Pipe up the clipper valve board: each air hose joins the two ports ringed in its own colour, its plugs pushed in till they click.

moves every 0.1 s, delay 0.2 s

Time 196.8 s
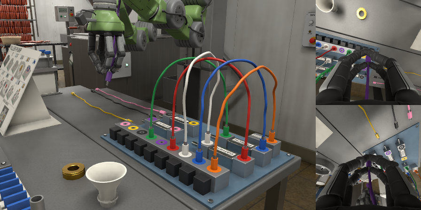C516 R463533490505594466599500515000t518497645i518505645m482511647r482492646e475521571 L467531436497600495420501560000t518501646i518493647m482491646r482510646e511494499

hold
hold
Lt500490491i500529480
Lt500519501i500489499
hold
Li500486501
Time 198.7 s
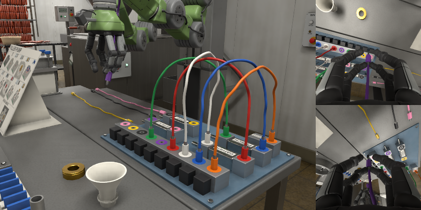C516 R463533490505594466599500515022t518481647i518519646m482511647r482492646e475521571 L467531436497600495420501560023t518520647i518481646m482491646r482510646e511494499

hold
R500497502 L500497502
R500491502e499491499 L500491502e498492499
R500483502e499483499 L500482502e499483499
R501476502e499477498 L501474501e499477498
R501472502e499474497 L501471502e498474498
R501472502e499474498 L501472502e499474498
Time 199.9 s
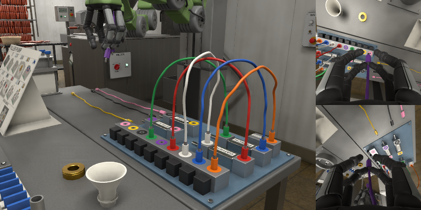C516 R463514490505594466599500515022t518481647i518519646m482511647r482492646e475502571 L467512436497600495420501560023t518520647i518481646m482491646r482510646e511475499

L501495502
hold
hold
hold
hold
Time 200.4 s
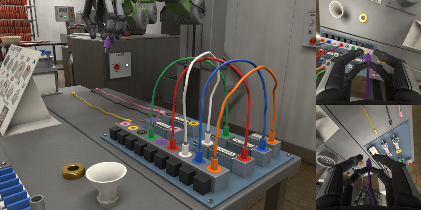C516 R463510490505594466599500515022t518481647i518519646m482511647r482492646e475498571 L467509436497600495420501560023t518520647i518481646m482491646r482510646e511472499

B499502500
B494510501
B487523502
B481535503
R508498497 B476544504
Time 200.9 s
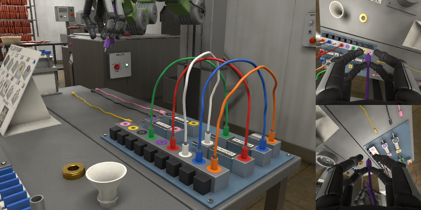C516 R464511490506594466599500515022t518481647i518519646m482511647r482492646e479498569 L469508435498600495420501560023t518520647i518481646m482491646r482510646e516472496

B473547505
B473547505
B477541505
B482532503
B489518502
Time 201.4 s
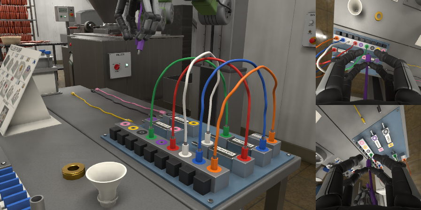C516 R494510473505594467599501517022t518481647i518519646m482511647r482492646e503498555 L499509418497600495419500558023t518520647i518481646m482491646r482510646e540472483

hold
hold
hold
hold
hold
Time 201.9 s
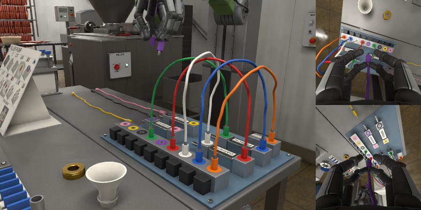C516 R496510472506594466599500517022t518481647i518519646m482511647r482492646e507498553 L502508417497600495418501558023t518520647i518481646m482491646r482510646e545471481

hold
hold
hold
hold
hold
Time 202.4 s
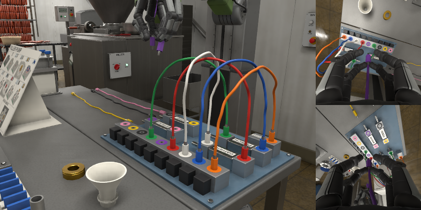C516 R498510471506594466599500517022t518481647i518519646m482511647r482492646e508498553 L504509416497600495418500558023t518520647i518481646m482491646r482510646e545472481

hold
hold
hold
hold
hold
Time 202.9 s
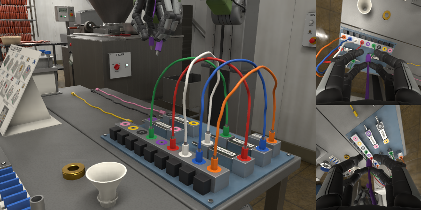C516 R497510471506594466599500517022t518481647i518519646m482511647r482492646e508498553 L502508417497600495418501558023t518520647i518481646m482491646r482510646e545472481

hold
hold
R500503502e500503499 L500503502e499504498
R501510502e500510499 L501510502e499511498
R501516501e500516498 L501515501e499516499
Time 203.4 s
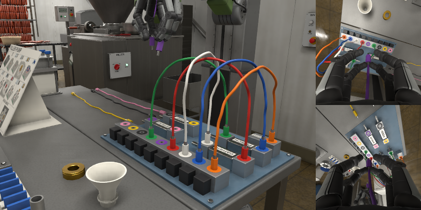C516 R497510471506594466599500517022t518481647i518519646m482511647r482492646e508498553 L503508417497600495418501558023t518520647i518481646m482491646r482510646e545472481

R501515501e499516498 L501514501e499516499
R501508501 L501508501
hold
hold
hold
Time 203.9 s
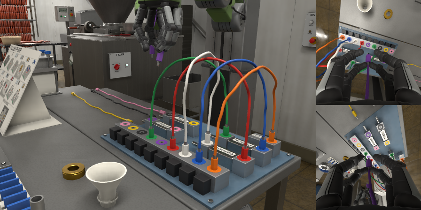C516 R497517471506594466599500517022t518481647i518519646m482511647r482492646e508504553 L503515416497600495418501558023t518520647i518481646m482491646r482510646e545478481

hold
R500507502 L500507501502500499500
R500516501e501509503 L500516501504500497500
R500531500e502515509 L500532500507500495500
R500543500 L500545499510500493500
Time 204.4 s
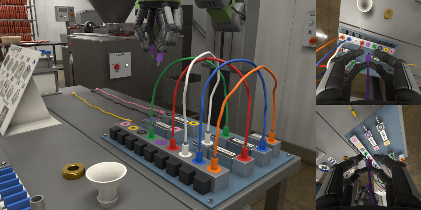C516 R497520471506594466599500517022t518481647i518519646m482511647r482492646e508506553 L503518417499600498418501558023t518520647i518481646m482491646r482510646e544478479

R501554501501500500500e501517507 L501556498513500491500e485516475
R501557500e502510508 L501560498514500491500e482518472
R501558500e503507510 L501561499513500492500e483518472
R501554501e502506510 L501556499511500493500e484515475
R502546503 L501546500507500495500
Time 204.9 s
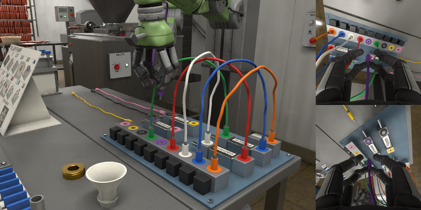C516 R497544470506595469598499517022t518481647i518519646m482511647r482492646e510514561 L503543416513597519418500558023t518520647i518481646m482491646r482510646e537485468

R501536503 L501536501503500498500
R501524503 L501524502
R500513502 L501514502
R501506502 L501506502
R500501501
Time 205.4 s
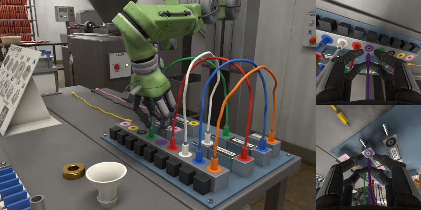C516 R497564471506594468599500517022t518481647i518519646m482511647r482492646e511519565 L504564415519594528418499558023t518520647i518481646m482491646r482510646e534491462

hold
hold
hold
hold
hold
R501500502 L500499502
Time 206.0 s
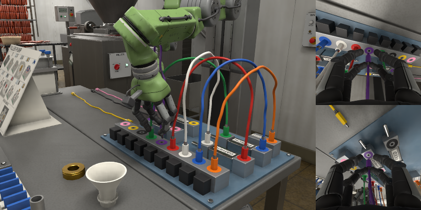C516 R497564470506594467599500517022t518481647i518519646m482511647r482492646e511519565 L504565415518594528418499558023t518520647i518481646m482491646r482510646e534492462

R500501502 L500500502
R500503502 L500502503
R500504502 L500503503500500500500
R500505502 L500504503
R500505502 L500504502
R500505502 L500505502
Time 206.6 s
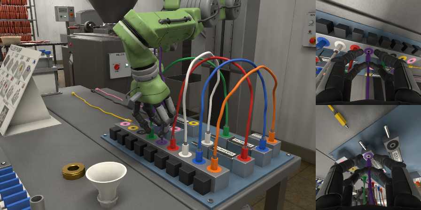C516 R497567471506594467599500517022t518481647i518519646m482511647r482492646e511520566 L503567416519594528418499558023t518520647i518481646m482491646r482510646e533492462

R500505502 L500504502
R500504502 L501504503
R500503502 L501503502
hold
R500503501
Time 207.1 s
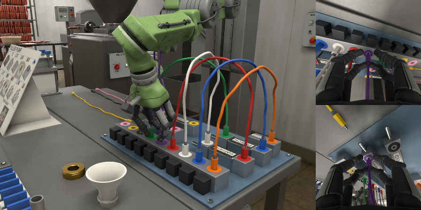C516 R497568471506594467599500517022t518481647i518519646m482511646r482492646e511520566 L503568416519594528418499558023t518520647i518481646m482491646r482510646e533493462

hold
hold
hold
hold
hold
R501503502
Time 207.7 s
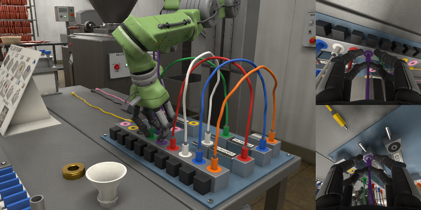C516 R497568471506594467599500517022t518481647i518519646m482511646r482492646e511520566 L503568416519594528418499558023t518520647i518481646m482491646r482510646e533493461

R501504503 L502503503
L502506503
R500505503 L502509504
L502512503
L502516504
L502517504
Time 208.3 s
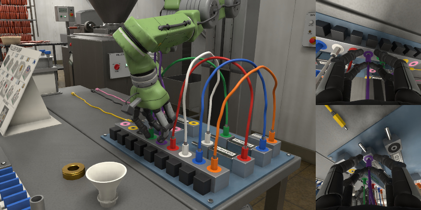C516 R497569471506594466599500517022t518481647i518519646m482511646r482492646e511521567 L503570416519594527418499558023t518520647i518481646m482490646r482510646e533493461

L502515504
hold
hold
R501508501 L503512504
R501511502 L502509504
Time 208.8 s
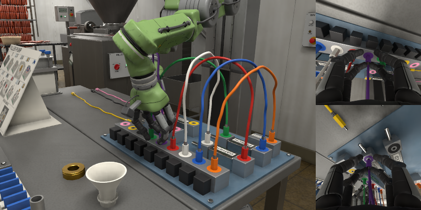C516 R497569471505594466599500517022t518481647i518519646m482511646r482492646e511521566 L503571416519594527418499558023t518520647i518481646m482490646r482510646e532493460

R501515502 L502504503
R501518503 L502500503
R501518505 L501498502
R501515505 L501497502
hold
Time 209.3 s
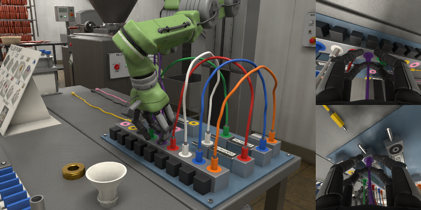C516 R497571471506593465598500517022t518481647i518519646m482511646r482492646e511522567 L503571416519594528419499558023t518520647i518481646m482491646r482510646e533494461

R501514505
R501509504
R501504503
R501501502
R501498502
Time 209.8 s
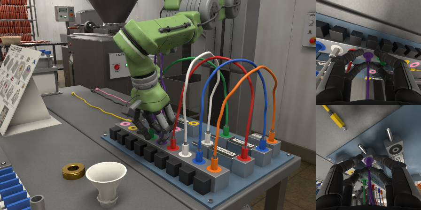C516 R497571471506594466599500517022t518481647i518519646m482511646r482492646e511522567 L503571416519594528419499558023t518520647i518481646m482491646r482510646e533494462

R501497502
hold
hold
R501498502t500502500i500498500m500474485r500524485 Lt500497500i500502500m500522487r500479487
Rm500509500r500488500 Lm500489500r500510500
R501499502m500510500r500486500 L501498502m500488500r500511500
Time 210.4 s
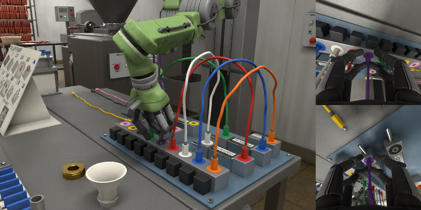C516 R497571471506594468599500517022t518481647i518519646m482511647r482492646e511521567 L503571416519594528418499558022t518519647i518481646m482491646r482510646e533494462

R500499501m500511500r500485500 L501499502m500486501r500512501
R500499502m500506500r500494501 L501498502m500489502r500505501
R500496503m500499500r500501500 L501494501r500499501
R500488504r500504500 L500486500r500497500
R500477506r500504500 L500477498499500500500r500497500
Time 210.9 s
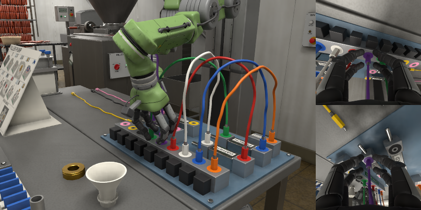C516 R497570471506594467599500517018t518483647i518517646m482520646r482479646e511521567 L503570416518594528418499558018t518517647i518483646m482480646r482520647e533493462

R500466506 L499465498497500501500m500497501
R500458506 L499455499495500503500m500499501
R500451504 L500448502493500505500m500501500
R501446503 L502443503490500506500m500505500
R501443501500500500500 L502441503489500507500m500506499
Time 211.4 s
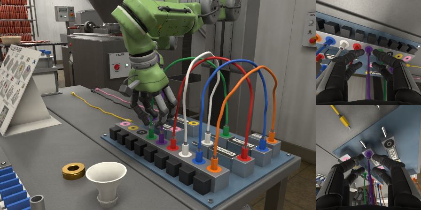C516 R497552473506594467599500517018t518483647i518517646m482518646r482483646e511516566 L502551414514597521418500558018t518517647i518483646m482477647r482517646e536488466

R501442500 L502440503488500508500
R501445500 L502442502489500508500
R501450500500500500500 L502448502490500507500
R501460500e498485492 L502458502492500505500e507483511
R501472501 L501471503494500503500
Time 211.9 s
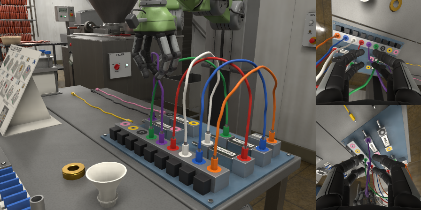C516 R497524473506594467599500517018t518483647i518517646m482518646r482483646e509503559 L502522414500600500418500558018t518517647i518483646m482483647r482517646e543481476

R501485501 L500484502497500502500
R500493501
L501498501
Re501495504 L501499502
Re500494503 Le499501499
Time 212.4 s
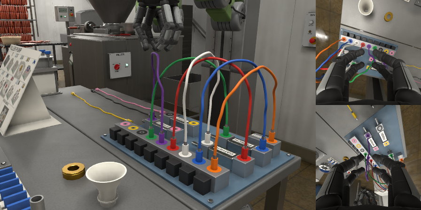C516 R497516473506594467599500517018t518483647i518517646m482518646r482483646e509499556 L502514414497600494418501558018t518517647i518483646m482483647r482517646e544478478

hold
hold
hold
hold
hold
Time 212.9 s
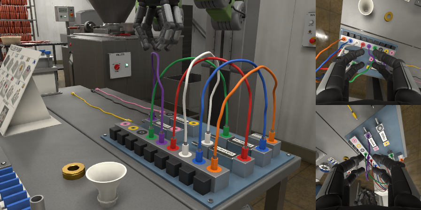C516 R497516473506594467599500517018t518483647i518517646m482518646r482483646e509498557 L503514414497600494418501558018t518517647i518483646m482483647r482517646e544478478

B498492505
B494478512
B490462520
B488451526
B487444529
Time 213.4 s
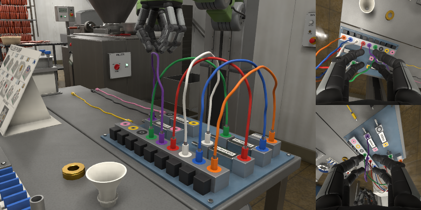C516 R499516476506594468598500520018t518483647i518517646m482518646r482483646e507498564 L506515418497600495417500555018t518517647i518483646m482483647r482517646e545478486

B487443529
B488449526
B491461521
B494476514
hold
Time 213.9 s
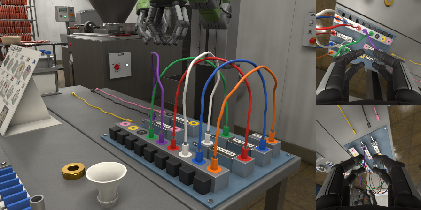C516 R497515501510594467595500530018t518483647i518517646m482518646r482483646e498498584 L509513444498600493411501546018t518517647i518483646m482483647r482517646e543478509

hold
hold
hold
hold
hold
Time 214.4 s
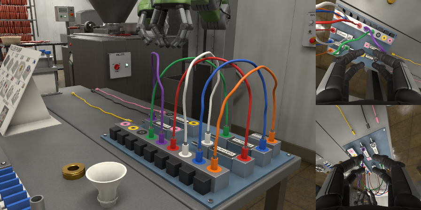C516 R499516498510594468595500530018t518483647i518517646m482518646r482483646e498498585 L512514441497600494411500546018t518517647i518483646m482483647r482517646e544478511

hold
hold
hold
hold
R496501504 L498501504501498501500
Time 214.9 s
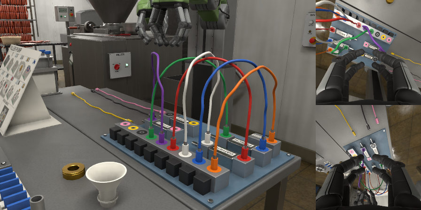C516 R498516500510594468595500530018t518483647i518517646m482518646r482483646e498498585 L511514442498600494411501546018t518517647i518483646m482483647r482517646e544478512

R488502511499498501500 L494502510502495501500
R476504519498496501500 L488504517503491502500
R467507525498495502500 L483506522504487503500e497504505
R459510529499495503500 L480509525506484504500e497507506
R455511531498494503500 L478512527507481505500e497510507
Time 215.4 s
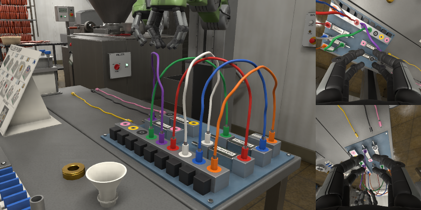C516 R487518507510594466593503535018t518483647i518517646m482518646r482483646e494501591 L505517449495600499405495532018t518517647i518483646m482483647r482517646e543480514

R454513531498493503500 L478514528508480505500
R454512531498493503500 L478512528508481505500
R454511532499493504500 L478512530508481505500e498515511
R453512533498493504500e493501511 L478513530508481505500e499516512
R453512533498493503500 L478512531508481505500
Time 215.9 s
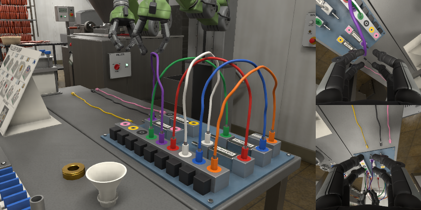C516 R463525522509593464588509547018t518483647i518517646m482518646r482483646e488506603 L493524463485598509401485496018t518517647i518483646m482483647r482517646e542487519

R453512533498493503500 L478512531508480505500
R453511532498494504500 L477513531508480505500
R454512532498494504500 L477514530508481505500
R454512531498493503500e493501506 L477513531508481505500e501527514
R455512531499493503500 L478513531507481505500
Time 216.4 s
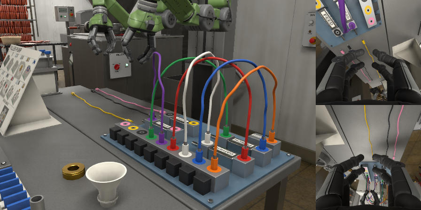C516 R440530537509592461582515556018t518483647i518517646m482518646r482483646e482508612 L482530477473595514409480464018t518517647i518483646m482483647r482517646e541499526

R459511532501495505500 L483513528505483503500
R466511532505496507500 L488513525503485501500
R478511531511498509500 L497513520499489497500
R488511530516501512500 L505514515495493493500
R496512528520503514500 L511514510491496490500
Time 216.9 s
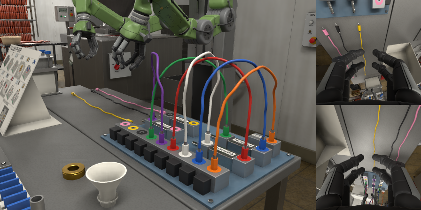C516 R420538555502595470574519564018t518483647i518517646m482517646r482483646e476506616 L474538491468594510424481438018t518517647i518483646m482483647r482517646e543511534

R501513528522503515500 L514514508490498488500
R503513528524503515500 L515514507489499487500
R503514527524504515500 L515514508489499486500
R502514527524504515500 L515515508489499486500
R502515527523504515500 L514515508489499487500
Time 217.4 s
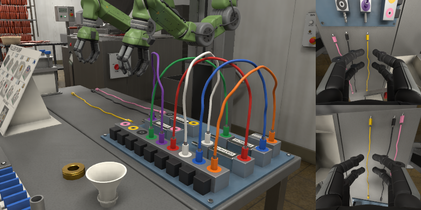C516 R419545570476597509574512566018t518483647i518517646m482517646r482483646e485506617 L481546495490599491423486438018t518517647i518483646m482483647r482517646e545512543

R503515527523504515500 L514515508489499487500
R503516526524504515500 L514515509490499487500
R503516526524504515500 L514515508490499487500
R503516526523503515500 L514516508489499487500
R503517526523503515500 L514516508489499487500
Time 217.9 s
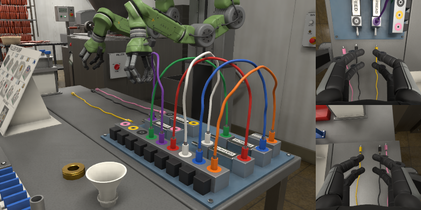C516 R419552584456578545576505565018t518483647i518517646m482517646r482483646e491510618 L488553498511596474421492439018t518517647i518483646m482483647r482517646e547514549

R502518526523503515500 L514516509489499487500
R502517524521503514500 L513514508490499488500
R502514521518503512500 L511513507492499489500
R501510515513502508500 L508509505494499492500
R501507509508501505500 L505505504496499495500
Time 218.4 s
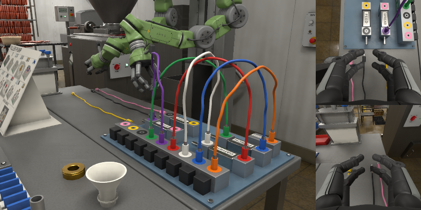C516 R419559597444542571579501562018t518483647i518517646m482517646r482483646e492515617 L495561501532585458421499438018t518517647i518483646m482483647r482517646e548516553

R501503505 L503502502498500498500
R502501503501500501500 L502501501
R501499501
hold
hold
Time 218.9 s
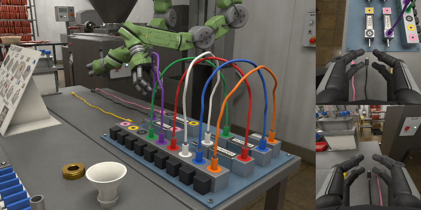C516 R419561600442534574579500561018t518483647i518517646m482517646r482483646e492517617 L497562502536582455422500438018t518517647i518483646m482483647r482517646e548516553

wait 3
L501500501
hold
L501500500
hold
hold
R500507502 L500500502
R500516503 L500501503
R499530505 L500503505500499500500
